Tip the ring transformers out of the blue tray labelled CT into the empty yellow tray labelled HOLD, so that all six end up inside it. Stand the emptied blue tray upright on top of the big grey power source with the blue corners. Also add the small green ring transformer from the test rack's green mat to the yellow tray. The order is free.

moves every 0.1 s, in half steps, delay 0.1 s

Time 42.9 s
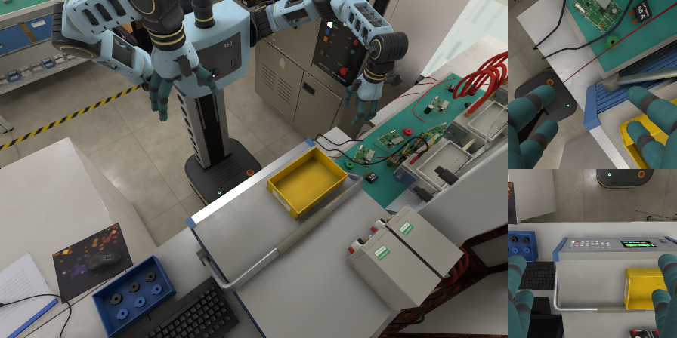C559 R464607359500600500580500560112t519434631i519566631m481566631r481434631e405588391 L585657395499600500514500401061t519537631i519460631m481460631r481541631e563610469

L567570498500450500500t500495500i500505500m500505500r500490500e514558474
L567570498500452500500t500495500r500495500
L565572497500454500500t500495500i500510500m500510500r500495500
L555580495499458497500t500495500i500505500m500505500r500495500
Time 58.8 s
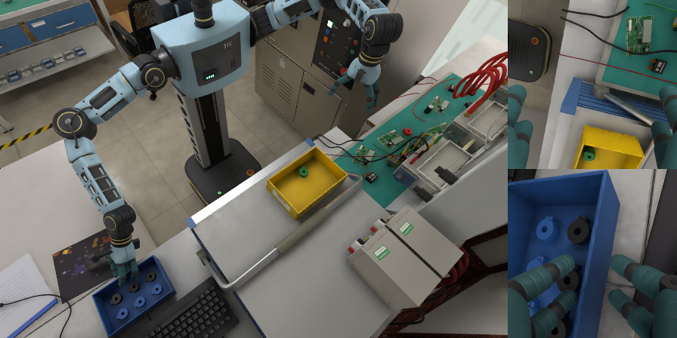C559 R395735288488579439431538562029t519477631i519523631m481523631r481477631e370655381 L580649404500600500579500439112t519566631i519434631m481434631r481566631e565605478

hold
Rt500504500i500495500m500495500r500505500
hold
Rt500504500i500495500m500495500r500505500
Rt500504500i500495500m500495500r500505500
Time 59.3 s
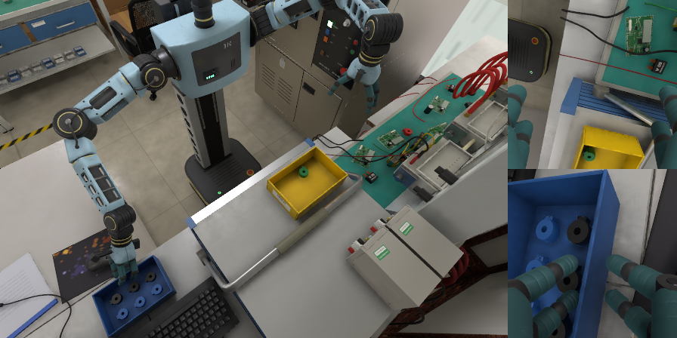C559 R395735288488579439431538562022t519481631i519519631m481519631r481481631e370655381 L580649404500600500579500439112t519566631i519434631m481434631r481566631e565605478

Rt500504500i500495500m500495500r500505500
Rt500504500i500495500m500495500r500505500
Rt500504500i500495500m500495500r500505500
Rt500504500i500495500m500495500r500505500
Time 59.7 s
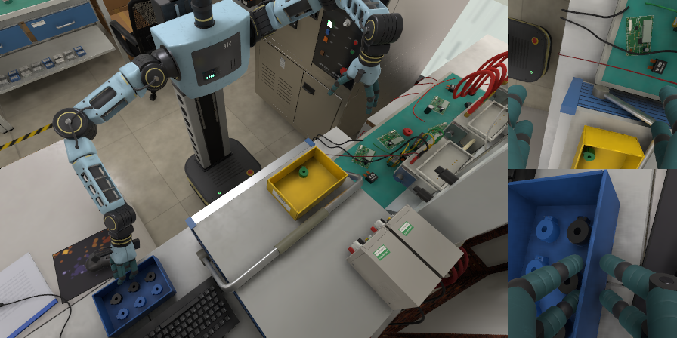C559 R395735288488579439431538562012t519485631i519514631m481514631r481486631e370655381 L580649403500600500579500439112t519566631i519434631m481434631r481566631e565605478

Rt500504500i500495500m500495500r500505500
Rt500504500i500495500m500495500r500505500
Rt500504500i500495500m500500499r500505500
Rt500504498i500493497m500492497r500507497
Rt500513493i500478488m500477488r500522488
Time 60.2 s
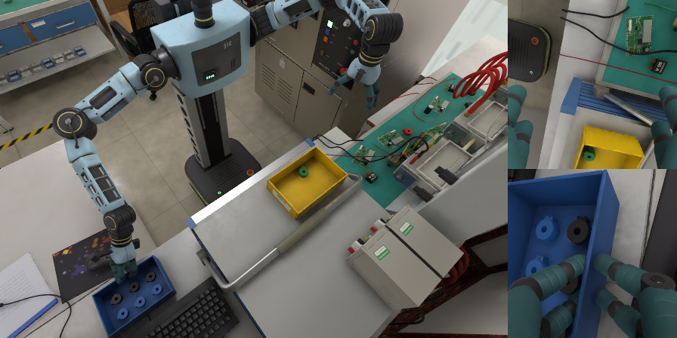C559 R395735288488579439431538562003t519490631i519509632m481510631r481491632e370655381 L580649404500600500579500439112t519566631i519434631m481434631r481566631e565605478

Rt500522487i500466476m500466477r500533476
Rt500524485i500464472m500464473r500536472
Ri500466474m500466474
Ri500467475m500466476
